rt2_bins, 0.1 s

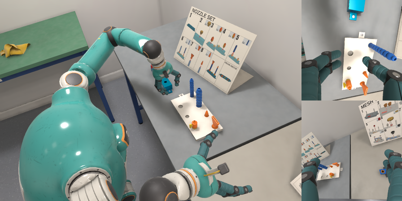R 388 -319 328, 83 25 -50, 2 -91 -42, 126, tips 0 -75 146, 12 74 147, -12 74 147. L 445 191 126, 24 -1 -97, 97 5 24, 42, tips 0 30 145, 12 -29 147, -12 -29 147. Base. Camera 175 -558 885, 15 68 -72, 92 -36 -14

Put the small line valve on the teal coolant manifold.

0 128 128 128 128 128 128 0 128 128 128 128 128 128 128 128 128 130 111 126 119 134 166 169 128 128 128 128 128 128 128 128 128 128 128 128
